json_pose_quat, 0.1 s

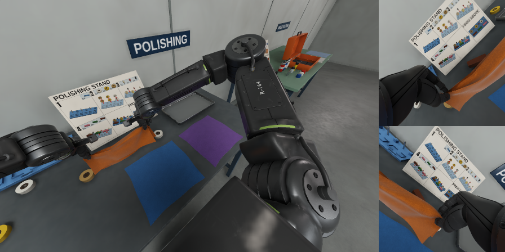R 539 -148 173, 0 0 -100, 100 0 0, 3, tips 13 33 103, 18 46 105, 4 50 105, -10 42 102, -24 44 91. L 540 73 172, 0 0 -100, -100 0 0, 0, tips 14 -29 104, 16 -42 105, 6 -38 53, -8 -36 47, -18 -35 43. Base. Head -40 45. Camera 117 -50 569, 54 -46 -71, -64 -77 0
{"right": {"position": [0.539, -0.148, 0.173], "rotation": [0.002, 0.707, 0.707, 0.000], "gripper": 0.003, "thumb": [0.013, 0.033, 0.103], "index": [0.018, 0.046, 0.105], "middle": [0.004, 0.050, 0.105], "ring": [-0.010, 0.042, 0.102], "little": [-0.024, 0.044, 0.091]}, "left": {"position": [0.540, 0.073, 0.172], "rotation": [0.000, 0.706, -0.708, 0.003], "gripper": 0.000, "thumb": [0.014, -0.029, 0.104], "index": [0.016, -0.042, 0.105], "middle": [0.006, -0.038, 0.053], "ring": [-0.008, -0.036, 0.047], "little": [-0.018, -0.035, 0.043]}, "base": [0.000, 0.000, 0.000], "head": [-0.699, 0.787]}

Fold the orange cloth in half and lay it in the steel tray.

{"right": {"position": [0.539, -0.149, 0.173], "gripper": 0.000, "thumb": [0.014, 0.043, 0.099], "index": [0.017, 0.039, 0.102], "middle": [0.003, 0.047, 0.104], "little": [-0.023, 0.045, 0.091]}, "left": {"position": [0.540, 0.072, 0.172], "rotation": [-0.001, 0.706, -0.708, 0.002], "thumb": [0.014, -0.043, 0.099], "index": [0.016, -0.029, 0.099], "ring": [-0.008, -0.035, 0.048], "little": [-0.018, -0.036, 0.043]}, "base": [0.005, -0.048, 0.003]}
